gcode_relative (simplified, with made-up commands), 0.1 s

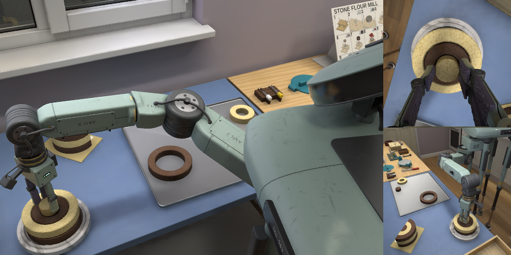R 412 607 112, 0 0 -100, 73 68 0, 43. Base. Camera -283 361 872, 77 -14 -62, -16 -99 2

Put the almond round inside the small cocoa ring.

G91 G1 X0.1 Y0.2 Z-4.1 A0.0 B0.0 C0.0 S43.0
